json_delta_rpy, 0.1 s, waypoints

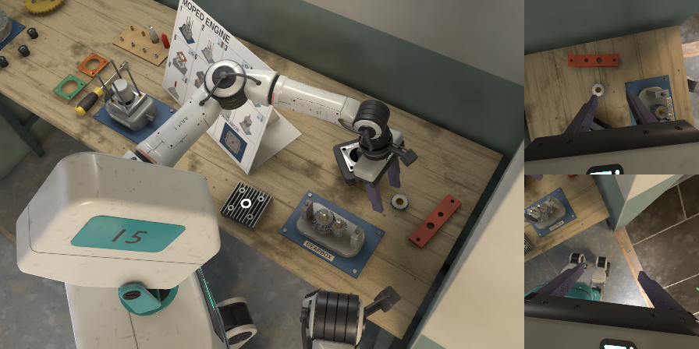R 311 -204 291, 0 0 -100, 0 -100 0, 128. L 594 119 92, 12 -21 -97, -84 -54 1, 67. Base. Camera 231 -358 1202, 9 50 -86, 93 -35 -11

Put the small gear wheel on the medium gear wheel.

{"right": {"position": {"x": 0.2, "y": 0.0, "z": -0.1}, "rotation": {"roll": 0.1, "pitch": 0.1, "yaw": 0.0}}, "left": {"position": {"x": 47.0, "y": 4.5, "z": -34.6}, "rotation": {"roll": 1.7, "pitch": 0.3, "yaw": 1.8}}, "base": {"forward": -0.5, "left": -0.1, "turn_left": 0.0}}
